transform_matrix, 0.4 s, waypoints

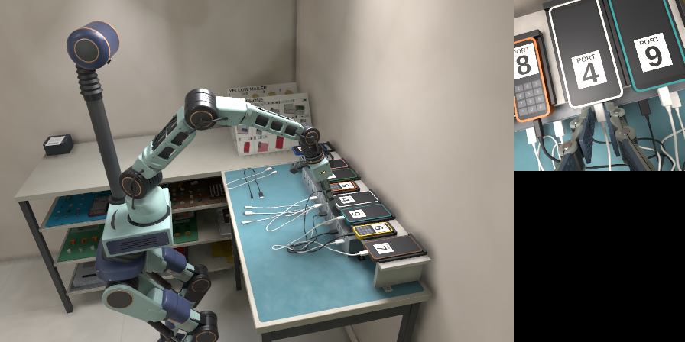R 670 -111 134, 34 -1 -94, -4 -100 0, 18. Base. Camera 190 -1113 871, 18 85 -49, 97 -23 -4
matrix: 0.941 -0.037 0.336 0.670 -0.035 -0.999 -0.012 -0.111 0.336 0.000 -0.942 0.134; gripper: 0.018
base: 0.000 0.000 0.000

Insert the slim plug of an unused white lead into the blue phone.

matrix: 0.942 -0.037 0.335 0.667 -0.035 -0.999 -0.011 -0.111 0.335 -0.001 -0.942 0.140; gripper: 0.028
